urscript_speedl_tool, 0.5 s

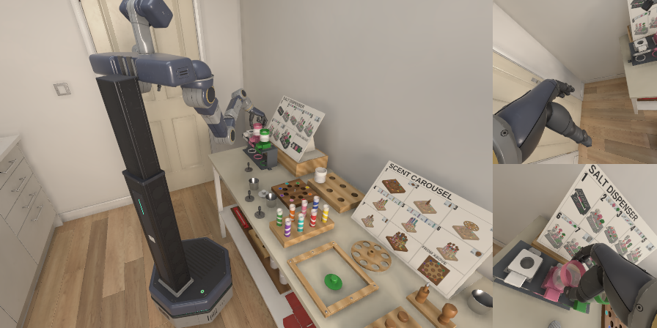R 47 578 1424, 0 100 -1, 94 0 35, 51, tips 14 14 124, 24 79 125, 6 79 125, -10 42 56, -22 41 51. L -494 338 1511, 0 100 0, -60 0 -80, 96, tips 15 12 123, 21 -106 124, 4 -106 125, -13 -107 122, -28 -104 102. Base. Camera 803, -2 51 86, 100 4 0

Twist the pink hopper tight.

speedl(in_tool([0.001, 0.001, 0.001, 0.00, 0.00, 1.82]), a=5) # right
rq_move(161) # right
set_thumb([0.000, 0.000, 0.000]) # right
set_index([0.000, 0.000, 0.000]) # right
set_middle([0.000, 0.000, 0.000]) # right
set_ring([-0.002, 0.001, -0.001]) # right
set_little([0.000, 0.000, 0.000]) # right
speedl(in_tool([0.000, 0.000, 0.000, 0.00, 0.00, 0.00]), a=5) # left
rq_move(0) # left
set_thumb([0.000, 0.000, 0.000]) # left
set_index([0.000, 0.000, 0.000]) # left
set_middle([0.000, 0.000, 0.000]) # left
set_ring([0.000, 0.000, 0.000]) # left
set_little([0.000, 0.000, 0.000]) # left
set_base([0.000, 0.000, 0.000])
